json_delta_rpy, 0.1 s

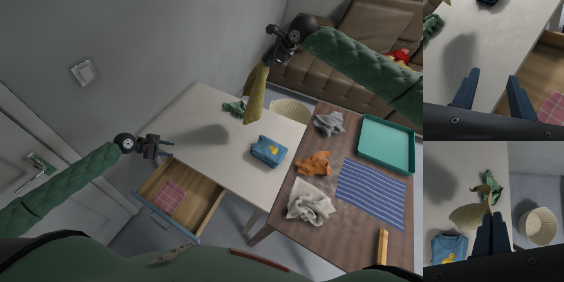R 912 -163 1237, 45 29 -85, 89 -28 38, 2. L 608 251 949, 33 -72 -61, -87 1 -49, 39. Base. Head 6 53. Camera 137 9 1689, 59 6 -81, 10 -100 0

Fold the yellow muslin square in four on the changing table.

{"right": {"position": {"x": -7.5, "y": 11.7, "z": 0.0}, "rotation": {"roll": 0.5, "pitch": 0.3, "yaw": -0.2}, "grip": 0.00}, "left": {"position": {"x": 9.8, "y": 0.8, "z": 2.9}, "rotation": {"roll": -2.9, "pitch": 2.2, "yaw": 1.5}}}
